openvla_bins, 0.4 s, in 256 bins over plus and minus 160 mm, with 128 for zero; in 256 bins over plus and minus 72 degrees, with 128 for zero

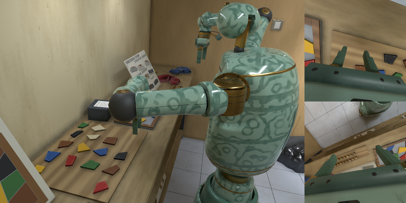R 284 -245 1276, -5 92 40, -43 34 -84, 110. L -69 124 1004, -5 91 41, -23 39 -89, 46. Base. Camera 585, 4 -92 -40

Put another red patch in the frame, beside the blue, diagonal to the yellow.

128 128 128 128 128 128 255 97 164 44 129 102 117 108 128 128 128
